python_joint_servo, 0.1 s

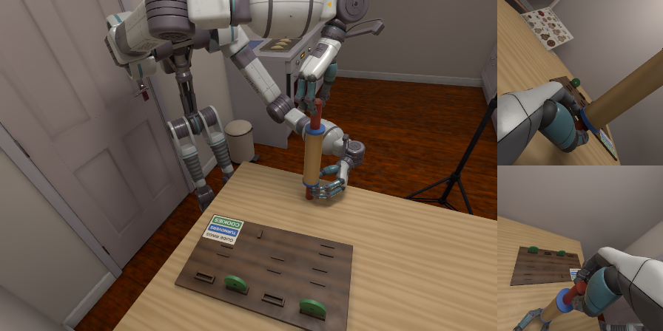R joints 120 -4 -107 66 99 -115 151, 701 129 401, -1 1 -100, 2 -100 -1, 23, tips 21 36 153, 34 81 155, 9 77 153. L joints 35 19 -7 65 105 -76 -4, 701 137 69, -37 -92 -11, -93 37 1, 23, tips 22 -36 153, 30 -80 155, 6 -80 155. Torso joints 554. Base. Camera 1195 -381 773, -68 36 -64, 55 83 -11
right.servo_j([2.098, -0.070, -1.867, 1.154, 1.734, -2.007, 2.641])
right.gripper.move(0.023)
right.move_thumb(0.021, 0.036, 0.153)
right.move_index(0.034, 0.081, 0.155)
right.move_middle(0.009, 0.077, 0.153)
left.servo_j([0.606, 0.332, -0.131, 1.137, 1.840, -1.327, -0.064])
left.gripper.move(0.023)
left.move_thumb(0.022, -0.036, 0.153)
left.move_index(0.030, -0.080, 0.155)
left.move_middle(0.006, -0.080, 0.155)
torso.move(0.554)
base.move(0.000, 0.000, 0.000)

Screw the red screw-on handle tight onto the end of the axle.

right.servo_j([2.098, -0.072, -1.867, 1.150, 1.733, -2.007, 2.635])
right.gripper.move(0.024)
right.move_thumb(0.021, 0.035, 0.153)
right.move_index(0.034, 0.082, 0.155)
left.servo_j([0.608, 0.332, -0.131, 1.137, 1.838, -1.326, -0.065])
left.gripper.move(0.008)
left.move_thumb(0.024, -0.072, 0.139)
left.move_index(0.029, -0.056, 0.146)
left.move_middle(0.006, -0.067, 0.150)
